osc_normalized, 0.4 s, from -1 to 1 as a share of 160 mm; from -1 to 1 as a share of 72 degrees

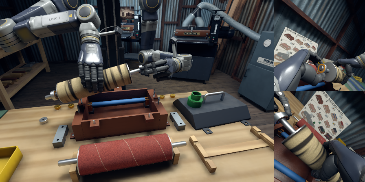R 450 -68 172, 1 -6 -100, 100 8 0, 65, tips 15 8 124, 22 88 126, 5 89 125, -12 89 122, -27 85 109. L 449 99 209, 2 -98 -20, -93 5 -36, 25, tips 15 -26 124, 24 -68 126, 6 -64 125, -10 -43 56, -22 -42 51. Base. Camera 931 -14 397, -86 16 -48, 18 98 0

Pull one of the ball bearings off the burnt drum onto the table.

[0.000, 0.000, 0.000, 0.000, 0.000, 0.000, -0.05, 0.000, 0.000, 0.000, 0.000, 0.000, 0.000, 0.000, 0.000, 0.000, 0.000, 0.000, 0.000, 0.000, 0.000, 0.000, -0.003, -0.025, -0.005, 0.000, 0.000, 0.000, 0.40, 0.008, 0.205, 0.069, 0.021, -0.146, 0.045, 0.002, -0.068, 0.021, 0.000, 0.000, 0.000, 0.000, 0.000, 0.000, 0.000, 0.000, 0.000]
